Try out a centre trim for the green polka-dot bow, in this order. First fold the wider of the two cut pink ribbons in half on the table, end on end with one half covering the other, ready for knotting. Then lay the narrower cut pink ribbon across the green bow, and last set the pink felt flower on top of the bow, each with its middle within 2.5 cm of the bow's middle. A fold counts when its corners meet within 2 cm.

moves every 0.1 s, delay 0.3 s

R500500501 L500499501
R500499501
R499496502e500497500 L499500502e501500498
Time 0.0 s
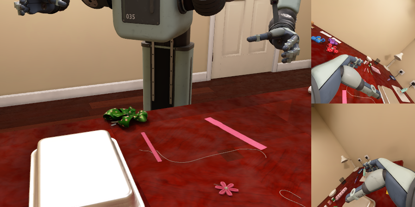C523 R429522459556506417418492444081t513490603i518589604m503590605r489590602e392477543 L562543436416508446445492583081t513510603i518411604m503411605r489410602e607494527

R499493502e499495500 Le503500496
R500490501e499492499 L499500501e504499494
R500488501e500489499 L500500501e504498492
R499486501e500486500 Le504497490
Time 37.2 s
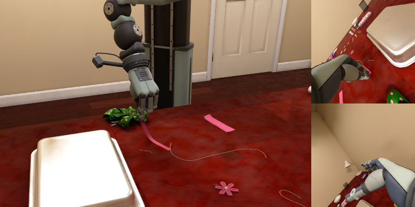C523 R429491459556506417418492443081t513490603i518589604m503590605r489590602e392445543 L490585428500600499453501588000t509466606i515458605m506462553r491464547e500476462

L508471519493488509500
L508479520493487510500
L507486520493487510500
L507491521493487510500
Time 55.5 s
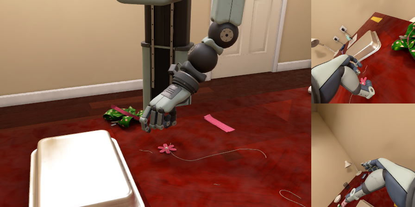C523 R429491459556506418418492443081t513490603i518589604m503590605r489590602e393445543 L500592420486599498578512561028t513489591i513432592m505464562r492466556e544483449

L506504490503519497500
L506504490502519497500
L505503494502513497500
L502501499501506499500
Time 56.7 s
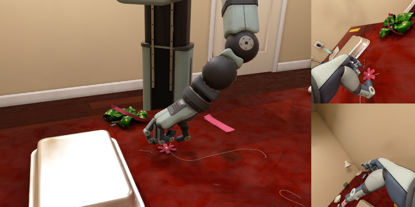C523 R429491459556506417418492443081t513490603i518589604m503590605r489590602e392445543 L505596413495599510597503523028t513488591i513432592m505464562r492466556e542494449

L500507502r500500501
L500506502r500499500
L500504501
hold
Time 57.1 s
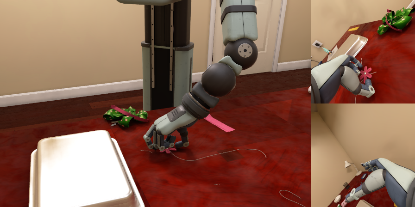C523 R429491459556506418418492443081t513490603i518589604m503590605r489590602e393445543 L504600413495599510597503523026t513487590i513434591m505464562r492467556e542497449

hold
L500504502
Lt499499500i500502500
Lt500495500i501505500
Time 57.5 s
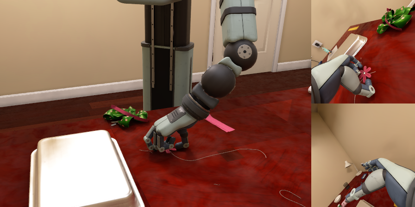C523 R429491459556506418418492443081t513490603i518589604m503590605r489590602e392445543 L504600413495599509597502523026t514487590i513434591m505464562r492466555e542498449

hold
Li501505500
Li500505500
Li500505500
Lt500497501i500505500
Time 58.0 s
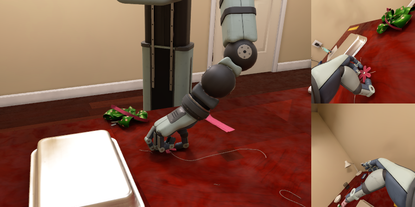C523 R429491459556506417418492443081t513490603i518589604m503590605r489590602e393445543 L505600413495599509597502523021t514485590i514439592m505464562r492466555e541498449

Lt500496501i500505500
Lt500499501i500501500
Lt500498500i501502499m500500499r500500499
Lt500497499i501504498m500500497r500500497
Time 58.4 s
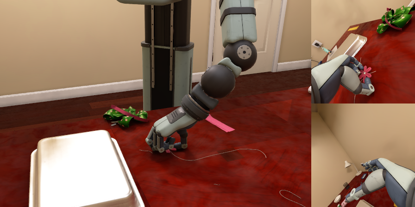C523 R429491459556506417418492444081t513490603i518589604m503590605r489590602e393445543 L504600413495599509597502523016t514483590i514444592m505464562r492466555e541498449

hold
L500503502t500498500m500500497
Lm500500497r500500498
hold
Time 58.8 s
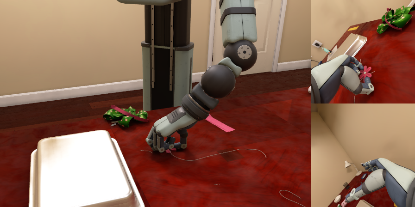C523 R429491459556506417418492444081t513490603i518589604m503590605r489590602e393445543 L504600413495599509597502523015t514481590i515444591m506464560r492466553e541498449

L500502502
L500499502m500500497r500500498
L500494502
L500489502
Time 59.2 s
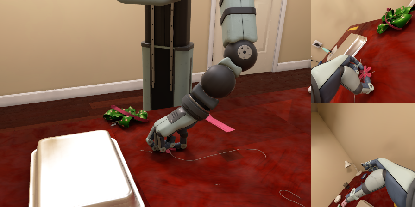C523 R429491459556506417418492443081t513490603i518589604m503590605r489590602e393445543 L504600413495599509597502523015t514481590i515444592m506463557r492466551e542498449

L500485501m500499499r500499498
L501483501
L500483501
L500489501
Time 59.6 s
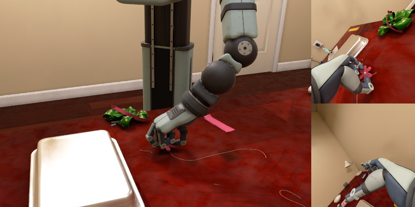C523 R429491459556506418418492443081t513490603i518589604m503590605r489590602e393445543 L504596413495599510597503523015t514481591i515444592m506463554r492466549e542494449

hold
hold
hold
L491495514500497500500
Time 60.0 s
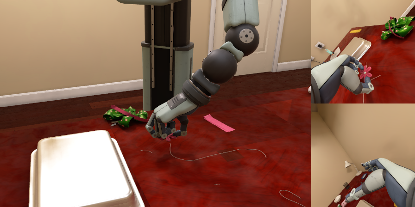C523 R429491459556506418418492443081t513490603i518589604m503590605r489590602e393445543 L504592413495599510597503523015t514481591i515444592m506462554r492465548e542489449

L483491526499493500500
L479489531499491500500
L480490531499491499500
L480491530499492499500
L480493530499492500500
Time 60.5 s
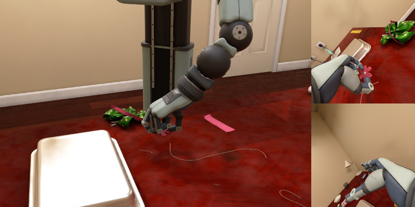C523 R429491459556506418418492443081t513490603i518589604m503590605r489590602e393445543 L498589422494599509595503531015t514481591i515444592m506462554r492465548e538481450

L481495530500492500500
L481497529500491500500
L480498529499491500500e486496503
L480499530499492500500
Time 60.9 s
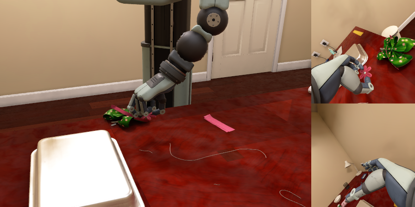C523 R429491459556506418418492443081t513490603i518589604m503590605r489590602e393445543 L491586433494600507591502541015t514481591i515444592m506462554r492465548e531474452

L480499530499492500500
L482499528499492500500
L489499517
hold
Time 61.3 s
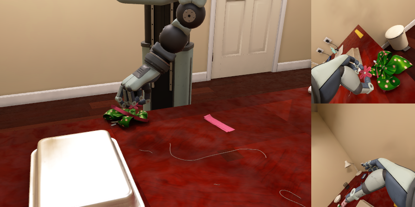C523 R429491459556506418418492443081t513490603i518589604m503590605r489590602e392445543 L481586447494600505584503554015t514481591i515444592m506462554r492465548e524472453

L501500501
Lt500498498i500503499
hold
hold
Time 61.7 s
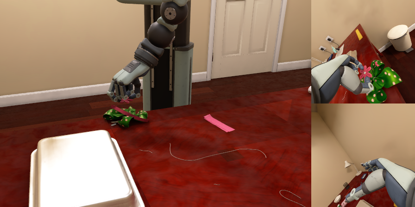C523 R429491459556506418418492443081t513490603i518589604m503590605r489590602e392445543 L478585452494600504582503557015t514481591i515444592m506462554r492465548e520472454

L501505501
L502511500
L502513500
L502510501t500499499
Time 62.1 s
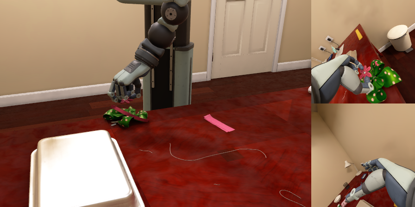C523 R429491459556506418418492443081t513490603i518589604m503590605r489590602e392445543 L478586452494600504582503557015t514481590i514443592m506462554r492465548e520473454

L501508501t500501500i500502500m500500501r500500501
L500506501m500500502
L500503501r500500502
Lt500499500i500502499m500501502
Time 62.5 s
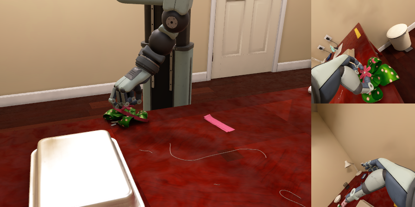C523 R429491459556506417418492443081t513490603i518589604m503590605r489590602e392445543 L478591452494600504582503557015t514481590i514444592m506462554r492465548e520478453

Lt500497499i500503499
hold
hold
hold
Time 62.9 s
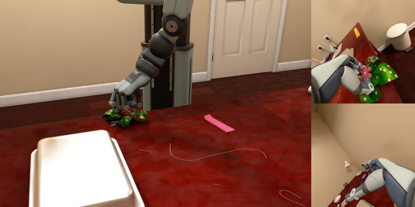C523 R429491459556506418418492443081t513490603i518589604m503590605r489590602e392445543 L478592452494600504582503557015t514482590i514444592m506463557r492465550e520479453

Lt500499500i500502499
Lt500501500i500501500
Li500499500
Lt500501500
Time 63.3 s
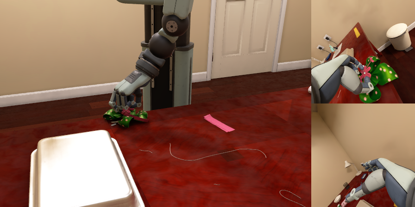C523 R429491459556506418418492443081t513490603i518589604m503590605r489590602e392445543 L478592452494600504582503557014t514480590i514444592m506464557r492465550e520478453

Lt500502500i500498500
hold
Lt499505500i499495500
Lt498507500i499491499m500500503r500501503
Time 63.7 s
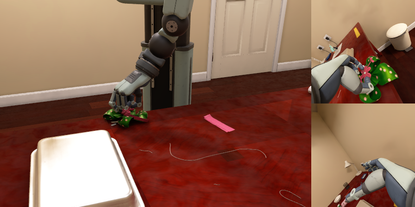C523 R429491459556506418418492443081t513490603i518589604m503590605r489590602e392445543 L478592452494600504582503557016t514482590i514443592m506464557r492465550e520478453

Lt498505500i499493499m500500504r500501504
Lt500502500m500500504r500501504
Lt501499500m500500503
Lt501499500
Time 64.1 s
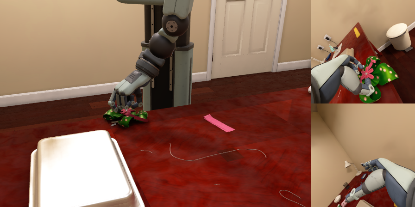C523 R429491459556506418418492443081t513490603i518589604m503590605r489590602e392445543 L478592452494600504582503557025t513487590i513436592m506464558r492466552e520478453

L501496501r500500501
L501490500
L504484500t500504501i500496500
L508480500499500501500i500496501
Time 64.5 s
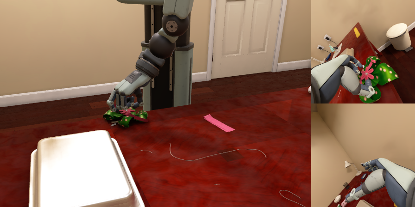C523 R429491459556506418418492443081t513490603i518589604m503590605r489590602e392445543 L478592452494600504582503557026t513487590i513434592m506464562r492466555e520478453

L513476499498500502500
L518473499496500504500
L523470498494500505500
L526469497493500506500
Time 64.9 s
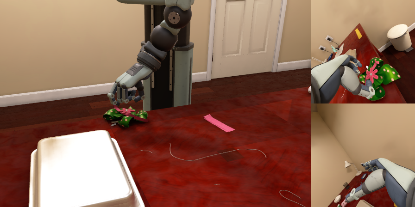C523 R429491459556506418418492443081t513490603i518589604m503590605r489590602e392445543 L481583451492600502582505557031t513491591i513430592m506464562r492466555e524470454

L527468497493500506500
L527468498494500505500
L521475499495500504500
L509488500
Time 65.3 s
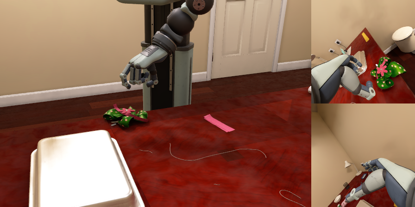C523 R429491459556506418418492443081t513490603i518589604m503590605r489590602e392445543 L490572450485599494581516556032t513491591i513430593m506464562r492466555e541463455

hold
hold
hold
hold
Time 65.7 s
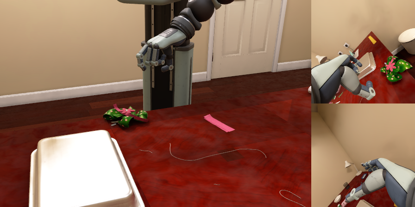C523 R430491459556506418418492443081t513490603i518589604m503590605r489590602e392445543 L497563449480597488580523555032t513491591i513430593m506464562r492466555e550460457

hold
hold
hold
hold
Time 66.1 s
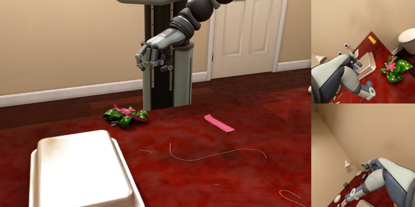C523 R429491459556506418418492443081t513490603i518589604m503590605r489590602e392445543 L496563449480597488580523555032t513491591i513430593m506464562r492466555e550460457

hold
hold
hold
hold
